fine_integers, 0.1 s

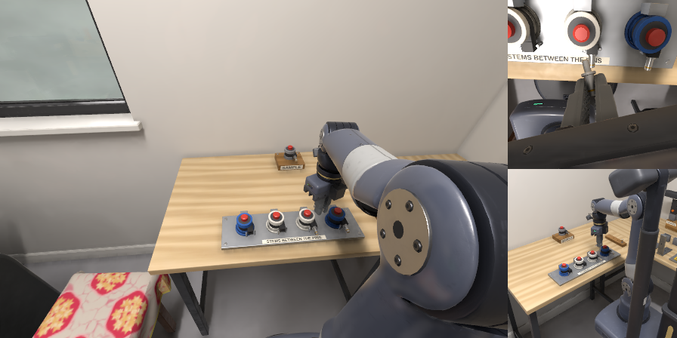R 399 -77 133, -3 -2 -100, 34 -94 1, 10. Base. Camera 26 146 584, 78 -7 -62, -9 -100 0
39919,-7698,13311,30798,5462,-487,967,0,0,0

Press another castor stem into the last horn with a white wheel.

38112,-3068,14277,31302,3583,2474,0,0,0,0
